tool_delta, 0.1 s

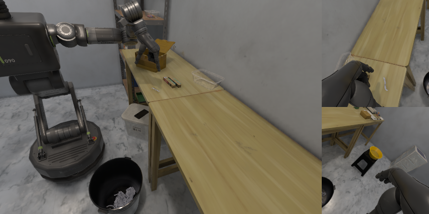R -441 184 362, 0 100 0, 48 0 -88, 96, tips 15 -12 123, 21 106 124, 4 106 125, -13 107 122, -28 104 102. L -46 267 668, -12 99 2, -94 -12 33, 72, tips 15 12 123, 16 -105 124, 6 -44 74, -10 -40 67, -21 -39 59. Camera 1240, 4 61 79, 100 -6 0

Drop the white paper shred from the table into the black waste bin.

R500500500500500500500 L513484519506500478501t500500500i500500500m500500500r500500500l500500500
